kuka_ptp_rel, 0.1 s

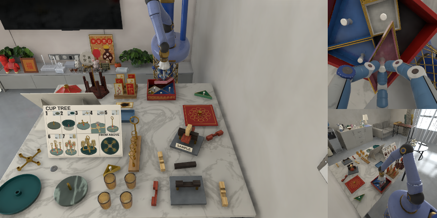R joints 35 38 34 125 138 -31 30, 423 -37 114, -3 0 -100, -100 -2 3, 9, tips 0 -13 146, 11 7 146, -9 5 146. Torso joints 584. Base. Camera 1887 -84 1027, -76 3 -64, 3 100 0

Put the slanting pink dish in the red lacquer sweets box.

PTP_REL {A1 -0.87, A2 0.19, A3 -1.78, A4 1.62, A5 -1.70, A6 2.45, A7 1.77}
GRIP(0.0)
